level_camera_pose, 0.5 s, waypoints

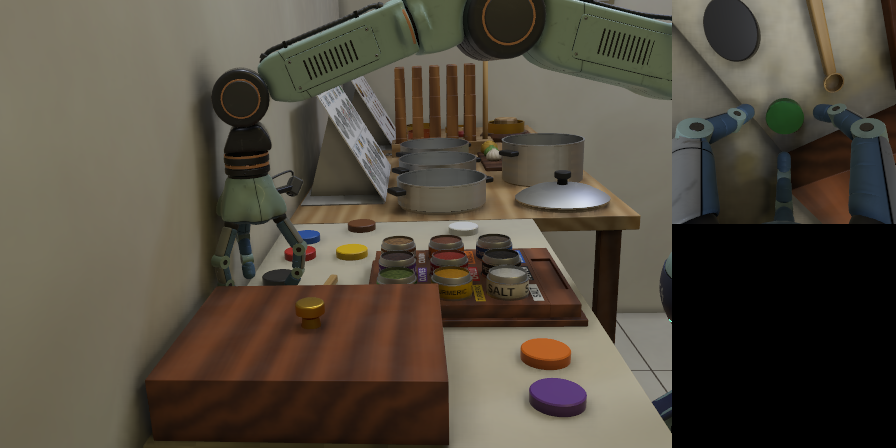R -127 319 872, 0 100 0, 38 0 -93, 75, tips 0 -46 147, 39 23 147, -39 23 147. Base. Camera 367, -2 27 96, 100 6 0
R468580468500600500538500407075t500500500i500500500m500500500 B500500500

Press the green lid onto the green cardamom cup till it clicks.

R468585468500600500538500407076m501500500
